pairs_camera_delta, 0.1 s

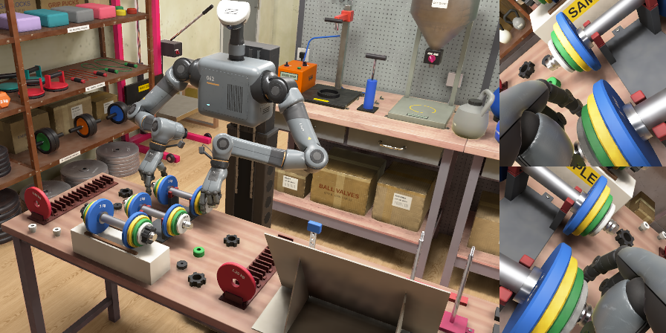R -359 70 1866, 6 80 59, -58 51 -63, 54, tips 16 -1 123, 28 94 125, 6 44 70, -13 40 64. L -135 132 1757, 7 80 59, 37 -57 73, 55, tips 17 3 124, 28 -95 125, 6 -43 71, -13 -40 63. Base. Camera 972, 5 -90 -43

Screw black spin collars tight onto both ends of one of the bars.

R: position x=-28 y=-11 z=+11 rotation rx=-1.3 ry=+0.5 rz=+1.1 grip=+1 thumb thumb_x=+0 thumb_y=+0 thumb_z=+0 index index_x=+1 index_y=+0 index_z=+0 middle middle_x=+0 middle_y=+0 middle_z=+3 ring ring_x=+0 ring_y=+0 ring_z=+2 | L: position x=+22 y=+6 z=-19 rotation rx=-1.2 ry=+1.7 rz=+2.1 grip=-1 thumb thumb_x=+0 thumb_y=-1 thumb_z=+0 index index_x=+0 index_y=+0 index_z=+0 middle middle_x=+0 middle_y=+0 middle_z=+3 ring ring_x=+0 ring_y=+0 ring_z=+3 | base forward=+0 left=+0 turn_left=+0.0
